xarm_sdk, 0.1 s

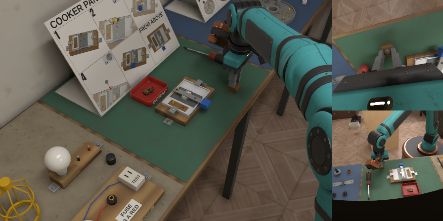R 329 -741 35, 0 0 -100, 36 93 0, 21. Camera 335 143 788, 16 -68 -72, -97 -23 0
arm.set_servo_cartesian([328.7, -741.4, 34.6, -179.9, 0.0, 158.8])
arm.set_gripper_position(161)

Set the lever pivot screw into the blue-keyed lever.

arm.set_servo_cartesian([328.7, -741.5, 33.9, -179.9, 0.0, 158.8])
arm.set_gripper_position(0)
